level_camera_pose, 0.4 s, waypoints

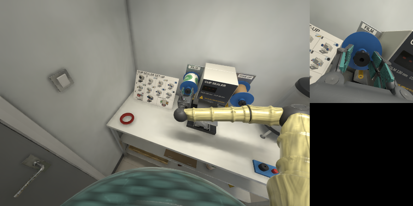R 239 541 644, 36 -1 93, 91 -20 -35, 54. Base. Camera 841, 0 72 70, 100 0 0
R560635411536499593591480465054 B500500500

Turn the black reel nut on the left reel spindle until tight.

R560635411536500593544412483054
